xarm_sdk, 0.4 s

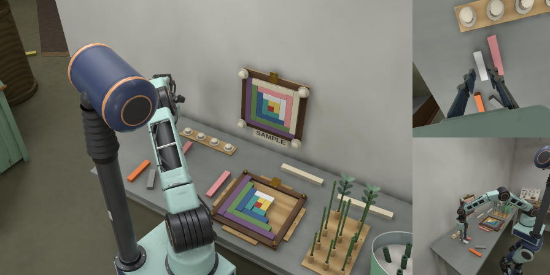R 410 510 61, 1 0 -100, 24 -97 0, 35. Base. Camera -426 -528 1205, 54 53 -65, 68 -73 -3
arm.set_servo_cartesian([409.7, 509.9, 60.9, 179.8, -0.3, 13.8])
arm.set_gripper_position(214)
base.move(0.0, 0.0, 0.0)

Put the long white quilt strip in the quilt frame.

arm.set_servo_cartesian([410.5, 509.2, 47.0, 179.9, -0.3, 13.8])
base.move(-0.2, -0.1, 0.0)
